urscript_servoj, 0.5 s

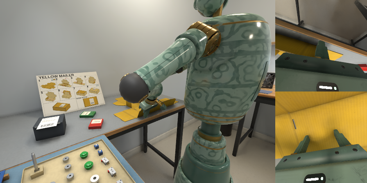R joints 67 8 -88 61 117 -102 94, 429 -30 17, -34 6 -94, 18 98 0, 80. L joints 36 59 -78 132 44 -77 93, 323 195 31, 38 -18 -91, 18 98 -12, 0. Torso joints 417. Base. Camera -108 780 374, 62 -74 -25, -77 -64 -1
servoj([1.1627, 0.1378, -1.5412, 1.0675, 2.0390, -1.7731, 1.6474]) # right
rq_move(70) # right
servoj([0.6217, 1.0382, -1.3569, 2.3106, 0.7698, -1.3466, 1.6149]) # left
rq_move(255) # left
set_torso([0.417])
set_base([0.000, 0.000, 0.0000])

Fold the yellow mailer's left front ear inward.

servoj([1.1512, 0.1282, -1.5456, 1.0463, 2.0269, -1.7671, 1.6324]) # right
rq_move(69) # right
servoj([0.6209, 1.0512, -1.3555, 2.2953, 0.7684, -1.3187, 1.5936]) # left
set_base([0.000, 0.000, -0.0004])
